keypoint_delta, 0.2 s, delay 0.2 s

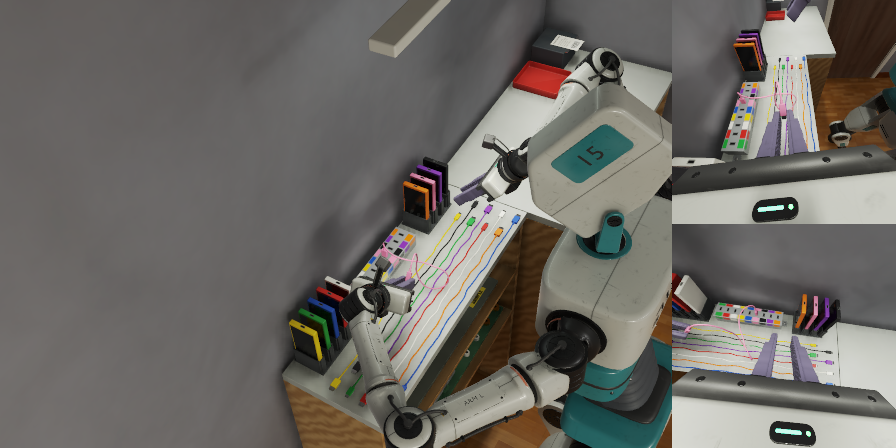R 168 1298 1294, -54 76 36, 55 0 83, 25. L 16 1380 1104, 39 61 69, 89 -6 -46, 11. Base. Camera 1544, -8 72 69, 99 11 0

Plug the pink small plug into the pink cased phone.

R459493399500500500500500500 L504532481521406536542403529 B500500500
